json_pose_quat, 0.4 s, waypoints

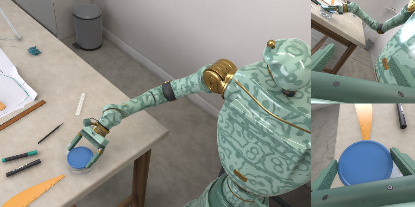R 522 -503 63, 82 4 -57, 5 -100 -1, 105. L 299 110 182, -11 -99 -7, -92 8 38, 110. Camera 931 213 1191, -54 -46 -71, -71 69 9
{"right": {"position": [0.522, -0.503, 0.063], "rotation": [0.014, -0.885, -0.020, -0.464], "gripper": 0.105}, "left": {"position": [0.299, 0.110, 0.182], "rotation": [0.588, 0.584, -0.441, 0.346], "gripper": 0.110}}

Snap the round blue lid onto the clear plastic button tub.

{"right": {"position": [0.521, -0.503, 0.063], "gripper": 0.110}}
